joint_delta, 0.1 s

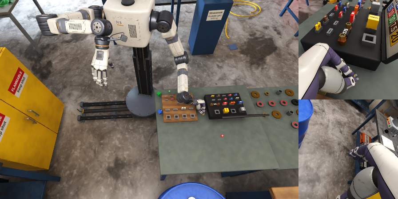R joints 113 18 -84 100 -103 94 -98, 521 18 1380, 0 0 -100, 100 0 0, 96, tips 15 -12 123, 21 106 124, 4 106 125, -13 107 122, -28 104 102. L joints -7 24 8 89 -27 -86 148, 377 592 896, 43 48 -76, 74 -67 0, 0, tips 16 -38 125, 17 -52 126, 7 -44 74, -10 -40 65, -22 -39 59. Torso joints 892. Base. Camera 977 354 2019, -48 -14 -86, -21 98 -4

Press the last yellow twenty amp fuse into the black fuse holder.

R500500500499500500500500 L499501501504501497497500t501487495i503513494m500500497r500500497l501500497
